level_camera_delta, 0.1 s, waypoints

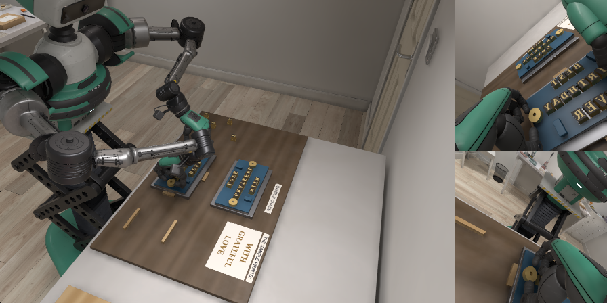R -150 796 810, -3 100 2, -87 -3 50, 16, tips 15 25 107, 17 68 108, 6 44 73, -10 40 65, -22 39 59. L -77 797 989, 4 100 -1, -93 4 36, 15, tips 17 -26 107, 17 -68 108, 6 -44 74, -10 -40 66, -22 -39 60. Base. Camera 832, 2 63 77, 100 -3 0

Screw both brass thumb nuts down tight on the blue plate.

R503499483500501500498t502502499i499501501m500500500r500500500l500500500 L486499487499500500499t500500500i500500500m500500499r500500500l501500499 B500500500
